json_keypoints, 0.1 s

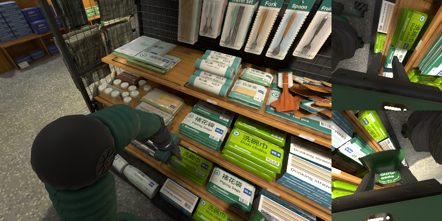R 376 -200 682, 16 58 -80, -97 26 0, 57. L 400 191 745, 19 -28 -94, 98 6 18, 30. Base. Head 34 45. Camera 99 42 1384, 58 40 -70, 56 -83 0
{"right": {"points": [356.4, -269.7, 777.4, 413.1, -210.0, 681.8, 338.4, -189.8, 681.5]}, "left": {"points": [377.1, 224.8, 857.6, 424.6, 192.5, 749.4, 375.9, 189.6, 740.3]}, "base": [0.0, 0.0, 0.000], "head": [0.599, 0.782]}

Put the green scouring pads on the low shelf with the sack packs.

{"right": {"points": [356.3, -269.6, 777.6, 412.3, -209.8, 682.0, 339.1, -190.0, 681.6]}, "left": {"points": [377.1, 225.0, 857.6, 424.5, 192.5, 749.4, 375.8, 189.6, 740.2]}, "base": [1.2, 58.3, -0.002]}
